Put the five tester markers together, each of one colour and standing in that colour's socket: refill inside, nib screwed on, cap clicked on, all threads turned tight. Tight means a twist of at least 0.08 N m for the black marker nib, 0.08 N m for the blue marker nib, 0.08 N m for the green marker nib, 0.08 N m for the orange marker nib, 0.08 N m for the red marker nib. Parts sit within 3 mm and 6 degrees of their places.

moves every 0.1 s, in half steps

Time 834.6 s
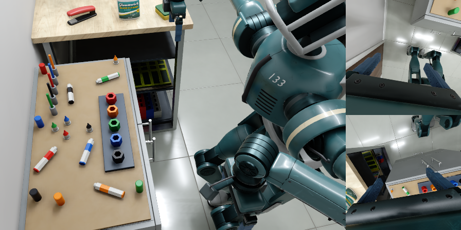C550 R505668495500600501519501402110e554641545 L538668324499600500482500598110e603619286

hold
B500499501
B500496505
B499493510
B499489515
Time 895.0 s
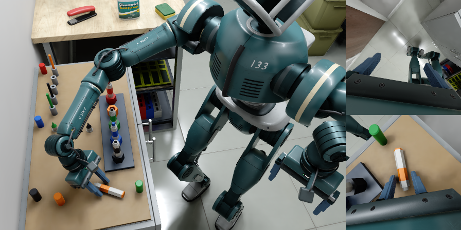C550 R452729364548587485470500405039e454666440 L576668332500600499429500570110e651618338

R500500500500500500461
hold
hold
hold
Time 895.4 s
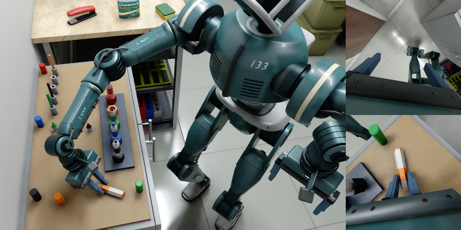C550 R452729364548587485470500405022e454666440 L576668332500600499429500570110e651618338

R500496500500502500500
R500480504504508497500e491484509
R498466512510518494500
R494464536519536485500
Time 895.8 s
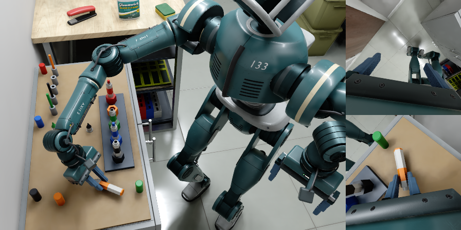C550 R451724366549586485460506408022e452663442 L576668332500600499429500570110e651618338

R490470561530554478500
R489470576537564474500
R489470578540568472500
R489470580543568471500
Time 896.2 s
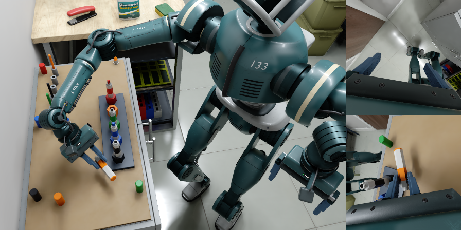C550 R449718382557580482427539444022e446660458 L576668332500600499429500570110e651618338

R489470580545566472500
R489470580546564470500
R489470580548564469500
R489470578550560470500e501476566
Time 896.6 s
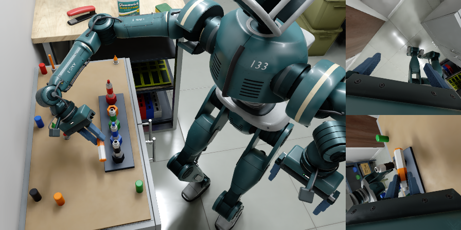C550 R446711400565573480425566501022e444657475 L576668332500600499429500570110e651618338

R489470580551560469500e502476563
R487470579552558467500
R487470579554556468500
R487470579557554467500
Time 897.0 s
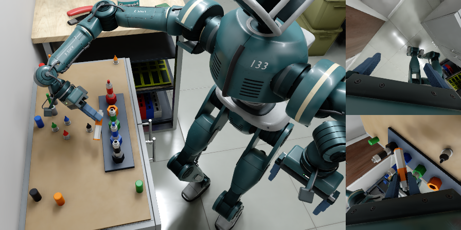C550 R443704418572565477455569557022e445652489 L575668332500600499429500570110e651618338

R489470580558554468500
R487470579558552468500
R488470577559550466500
R491472572559546466500
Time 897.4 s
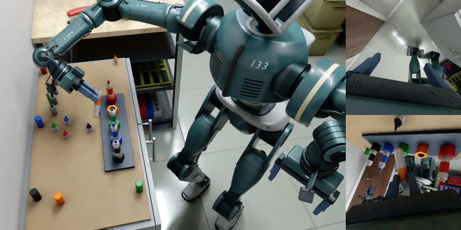C550 R440698435578557475500540592022e449650500 L576668332500600499429500570110e651618338

R500478564557542470500
R528494536551534473500
R554510504540528476500
R548522492526518485500
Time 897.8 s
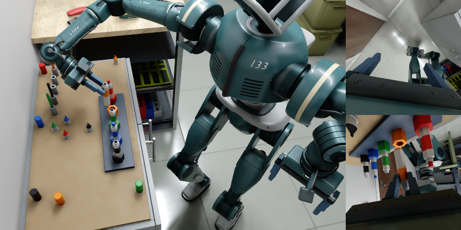C550 R448698441582550474527504596022e452649508 L576668332500600499429500570110e651618338

R526524494513508493500
R511516497
hold
hold
hold
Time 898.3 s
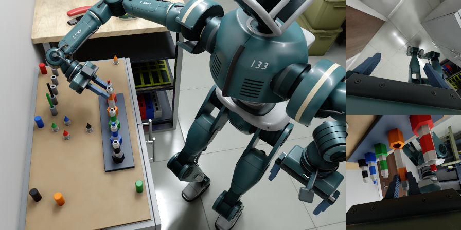C550 R450700440583550474529500596022e452650508 L576668332500600499429500570110e651618338

R498500499500502500500
R497502501
R499506502498502499500
R500510500
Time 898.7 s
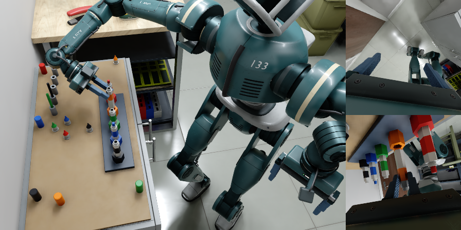C550 R450701440583549473531501595022e452650508 L576668332500600499429500570110e651618338

R500512500
R500512500
R500512500
R500510500
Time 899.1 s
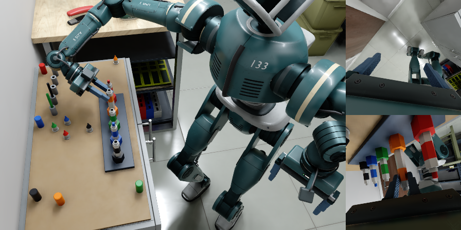C550 R449704440583549473531501595022e452651508 L576668332500600499429500570110e651618338

R500510500
R500512500
R500512500
R500512500
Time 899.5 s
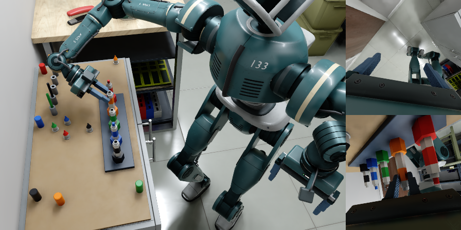C550 R449706440583549473531501595022e452651507 L576668332500600499429500570110e651618338

R500512500
R500510500
R500510500
R500510500e495496493
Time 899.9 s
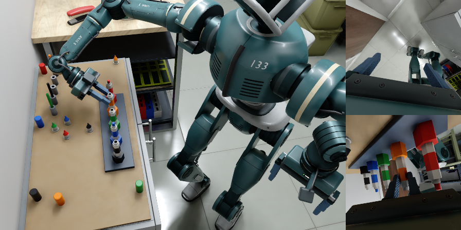C550 R450709440583549473531501595022e451652506 L576668332500600499429500570110e651618338

R500512500
R500510500
R500510500
R500506500
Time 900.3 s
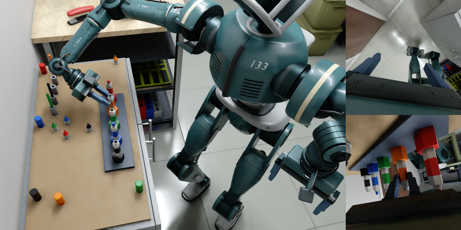C550 R449711440583549473531501595022e451652505 L576668332500600499429500570110e651618338

hold
R500502500
hold
R500502500502500501513
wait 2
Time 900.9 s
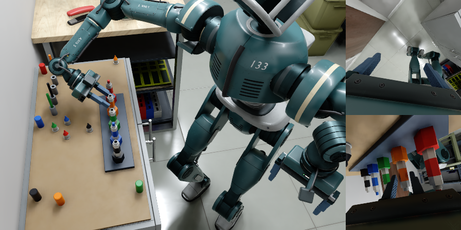C550 R449711440583550473531501595035e451652505 L576668332500600499429500570110e651618338

hold
R497494501
R484476505
R465462511500502500500
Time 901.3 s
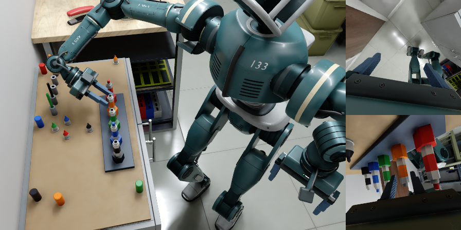C550 R447708441582550473531501595035e451651505 L576668332500600499429500570110e651618338

R450466516505504503500
R437478525513506509500
R419486545525510520500
R405490567534516530500
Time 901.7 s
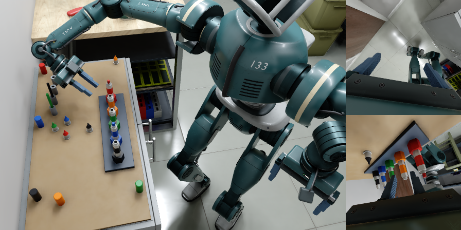C550 R431703449575562475538492592035e450649504 L576668332500600499429500570110e651618338

R401490583540524535500
R401492590543528539500
R403492591539530542500
R402492593535534544500
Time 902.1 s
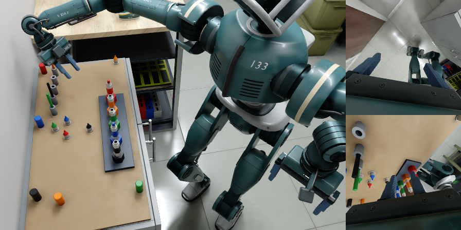C550 R409701468548586484561481577035e452646507 L576668332500600499429500570110e651618338

R401492594534536546500
R402490593531536544500e509486514
R401488590525536546500e507488513
R409490585524534545500e507494513
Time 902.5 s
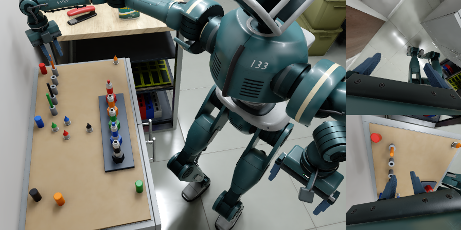C550 R388698488513599495584491553035e453643511 L576668332500600499429500570110e651618338

R434504564516526534500e506500510
R459514537509516521500
R482512517
R494504503501502503500
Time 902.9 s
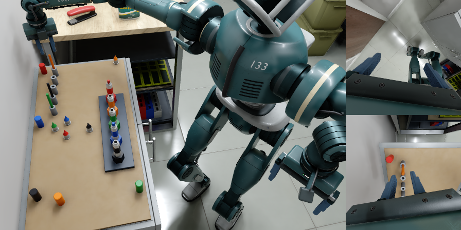C550 R381700495501600500590499543035e454643512 L576668332500600499429500570110e651619338

hold
hold
R501524498500500500490
R503544499
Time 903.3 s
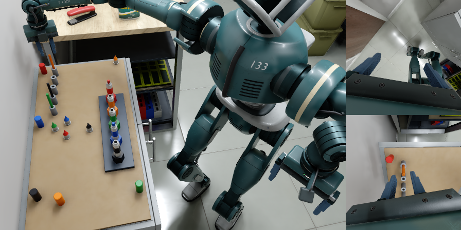C550 R381703495500600500590500543030e454644512 L576668332500600499429500570110e651618338

R502532501
R500510500
hold
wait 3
R500500500500500500475
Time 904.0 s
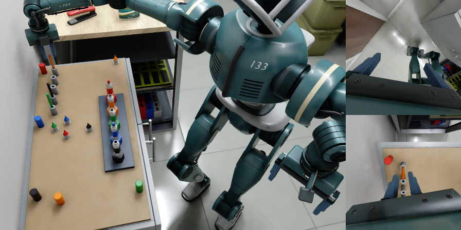C550 R381706495500600500590500543025e454645512 L576668332500600499429500570110e651619338

hold
hold
hold
hold
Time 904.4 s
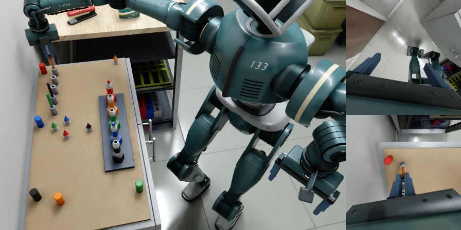C550 R381706495500600500590500543008e454645512 L576668332500600499429500570110e651619338

hold
R500482500
R501448498
R501424498
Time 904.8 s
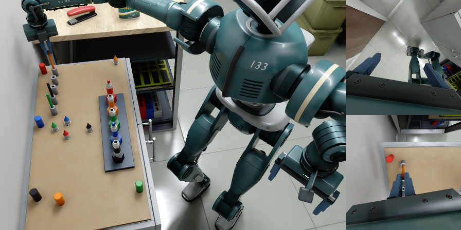C550 R381698495500600500590500543008e454644512 L575668332500600499429500570110e651619338

R502418496
R519436481
R550460459
R576476439
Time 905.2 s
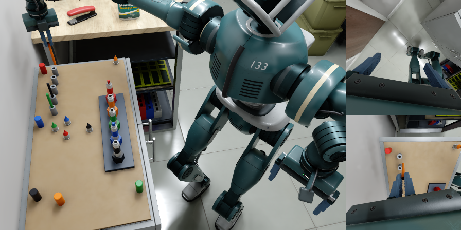C550 R388686489500600500590500543008e457642516 L576668332500600499429500570110e651618338

R593480425
R601480418
R604478417497500496500
R605478416
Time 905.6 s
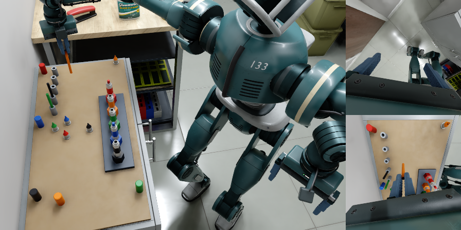C550 R410681472499600500590501543008e462645523 L576668332500600499429500570110e651618338

R605478416
R604478417
R604478417
R604478417e479478471
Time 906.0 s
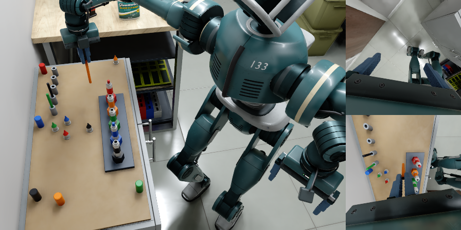C550 R429677456499600500590501543008e461644521 L576668332500600499429500570110e651618338

R602478416e477466463
R585486430
R562502452
R536510472500500496500
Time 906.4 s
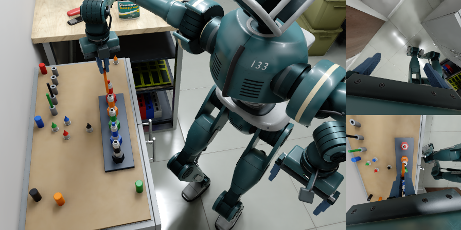C550 R448674441500600501590500543008e456638514 L576668332500600499429500570110e651618338

hold
R504502497
hold
hold
R500502500
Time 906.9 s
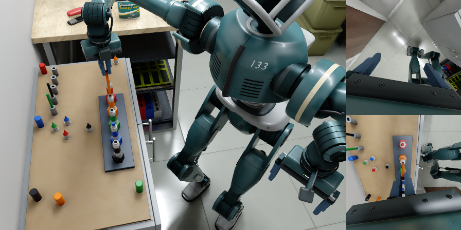C550 R449675441501600500590499543008e455638513 L576668332500600499429500570110e651618338

R499506502502500501500
R499508502
R500510500
R500510500
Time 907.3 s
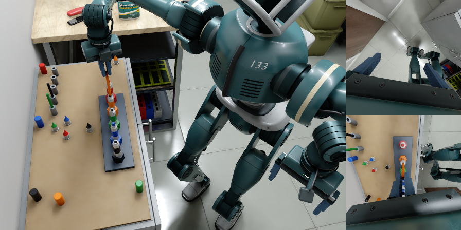C550 R449676441500600501590499543008e455638513 L576668332500600499429500570110e651618338

R500510500
R500512500
R500510500499500502500
hold
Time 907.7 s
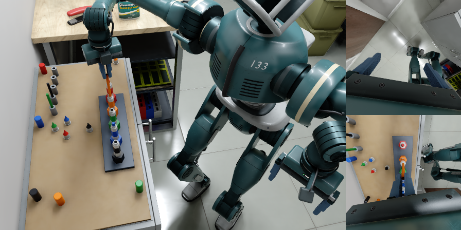C550 R449679441500600501590500543008e456639514 L576668332500600499429500570110e651618338

hold
R500536500
R499572502
R499590502
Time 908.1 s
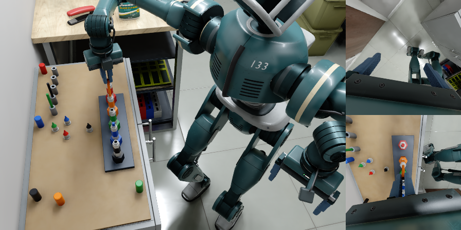C550 R449687441500600501590500543008e456641515 L576668332500600499429500570110e651618338

R500588500
R500568500
R500542500
R500520500
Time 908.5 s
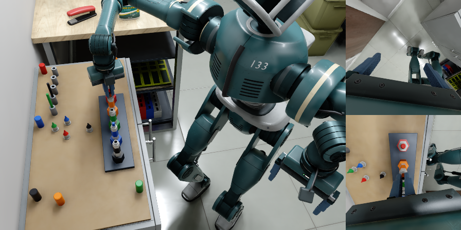C550 R449702441500600501590500543008e456644515 L576668332500600499429500570110e651618338

hold
hold
hold
R500500500
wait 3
R500500500500500500527
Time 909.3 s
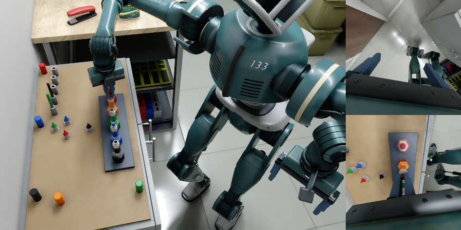C550 R449702441500600501590500543008e456644515 L576668332500600499429500570110e651618338

hold
hold
hold
hold
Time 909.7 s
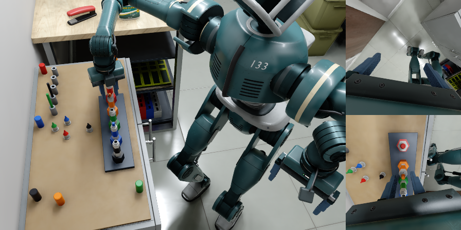C550 R449702441500600501590500543035e456644515 L576668332500600499429500570110e651618338

hold
R500488500500498500500
R499458502500492500500
R498446517500478500500
